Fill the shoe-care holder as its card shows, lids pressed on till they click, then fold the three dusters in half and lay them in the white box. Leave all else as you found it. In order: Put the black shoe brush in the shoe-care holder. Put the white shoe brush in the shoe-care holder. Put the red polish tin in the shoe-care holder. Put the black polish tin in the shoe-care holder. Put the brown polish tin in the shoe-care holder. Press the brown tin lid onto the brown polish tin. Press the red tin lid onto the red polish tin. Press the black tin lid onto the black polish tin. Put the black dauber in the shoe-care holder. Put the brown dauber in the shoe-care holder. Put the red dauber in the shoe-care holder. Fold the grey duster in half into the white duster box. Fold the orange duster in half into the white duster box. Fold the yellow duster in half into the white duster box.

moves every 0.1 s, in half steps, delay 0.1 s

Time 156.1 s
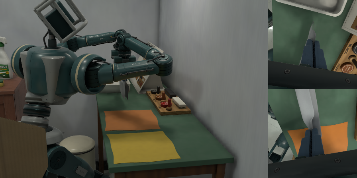C517 R489610644500600500598500518002e533575587 L483609694500600500598500517002e409570702

R458496499 L458496499
R447496500 L447496500e455492528
R443496498 L442496500499500502500e450480526
R443496498 L441496499e449482524
R443498498 L441496497
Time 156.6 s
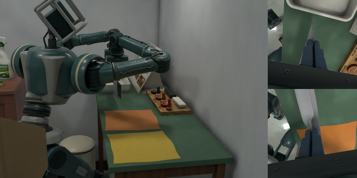C517 R478610644500600500598500518002e531572595 L471608694501600500598499517002e399569709

R441496499 L443498498
R442496500 L443496498
R443496498 L443496498
R443496498 L443496498
R445496499 L445496499
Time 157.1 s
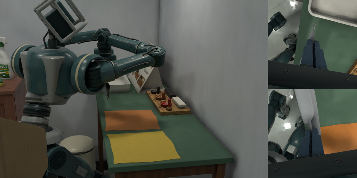C517 R462609643500600500598500518002e526568607 L456607693501600500599499517002e385568714

R456498499 L456496499
R468498499 L468496499
L485498501
R496500500 L496500500
hold
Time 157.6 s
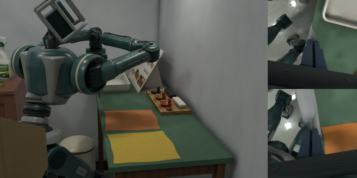C517 R452608643500600500598500518002e521565615 L446606693500600500598499517002e376568716

hold
hold
hold
hold
hold
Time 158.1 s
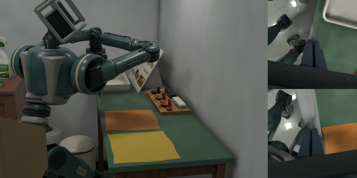C517 R452608643500600500598500518002e521565615 L446606693500600500599500517002e376569716

hold
hold
hold
hold
hold
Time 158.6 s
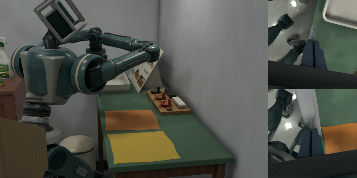C517 R452608643500600500598500518002e521565615 L446606693500600500599500517002e376569716

hold
B506502491
B517505475
B529508458
B534510451
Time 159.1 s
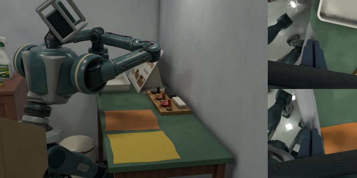C517 R456608645500600500599500513002e522565615 L452606695500600501599499513002e381569720

B531509455
B521506470
L498498498500500500500
hold
hold
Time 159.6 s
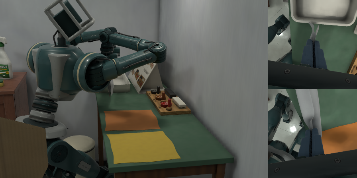C517 R465608650500600499600500502002e528565612 L467607700500600500600500502002e402569734

hold
hold
hold
hold
hold
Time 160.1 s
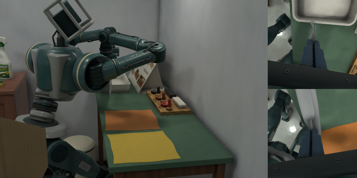C517 R464608650500600500600500502002e528565612 L466606700500600500600500502002e401568734

hold
hold
hold
hold
hold
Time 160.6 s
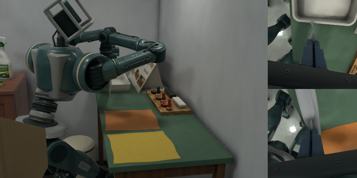C517 R464608650500600500600500502002e528565612 L466606700500600500600500502002e401568734

hold
hold
hold
hold
hold
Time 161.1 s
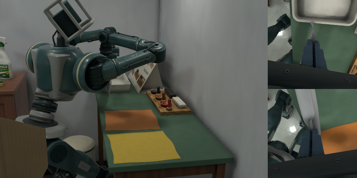C517 R464608650500600500600500502002e528565612 L466606700500600500600500502002e401568734

hold
hold
hold
hold
hold
R499490506500494500500 L489492504500494500500e485484501
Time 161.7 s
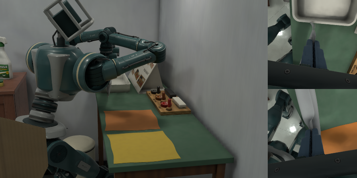C517 R464608650500600500600500502002e528565612 L466606700500600500600500502002e401568734

R499480514500484500500 L478484510500488500500e471470502
R497472524500478500500 L467476514500484500500e460470504
R496472532500476500500e484478517 L462474519500480500500e458484508
R494478542500484500500e480468518 L464476527500482500500
R492488547e479474524 L472482537500488500500
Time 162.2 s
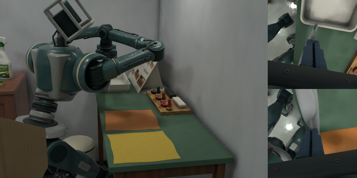C517 R464603654500600499599501516002e526562615 L460602703500600500599500513002e394563735

R494498552 L482492547500494500500
R493502554 L487500555
R491502555 L491502557
R491502555 L491502557
R493502556 L492502558
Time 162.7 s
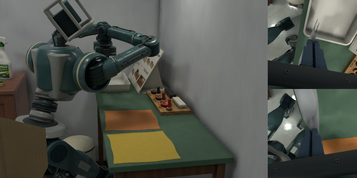C517 R462602670499600499598501519002e519560625 L454600717500600500598500519002e384565737

R493502556 L492502558e480496500
R491500555 L491502557e478486498
R491500553 L491500557e482490498
R493502554 L491500557
R493502556 L492502558
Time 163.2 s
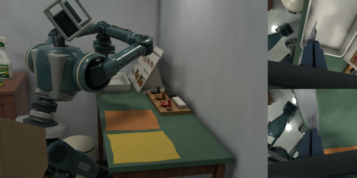C517 R459602684499600499598501519002e512560634 L452600732500600500598500519002e379565737

R493502556 L492502558
R491502555 L491502557
R491502553 L490502559
R491500553 L492502560
R493502556 L492502558
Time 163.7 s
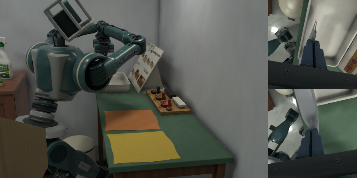C517 R457603697499600499598501519002e504561641 L450601746500600500598500519002e378566737

R493502556 L491502555
R493502554e456496526 L491502557
R492504549 L493504556
R494514542 L495512546
R496526532 L495524534
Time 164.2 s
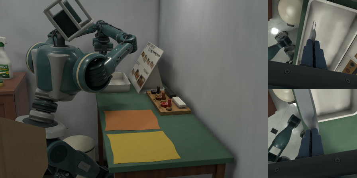C517 R455603712499600499598501519002e493561648 L448601761500600500598500519002e379567738

R496540518 L496540520
R499546506 L498548510
R500542500 L500542502
R502530500 L500530500
R500516500 L500516500
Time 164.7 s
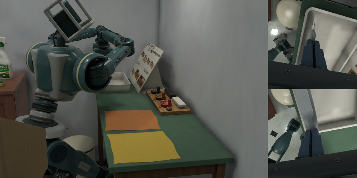C517 R454613716499600500598501519002e491566651 L447611766500600500598500519002e378571739

hold
hold
hold
R500500498500498500500
hold
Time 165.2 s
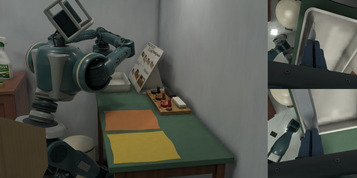C517 R454615716499600500598501519002e491568651 L447613766500600500598500519002e378572739

hold
hold
hold
hold
hold
hold
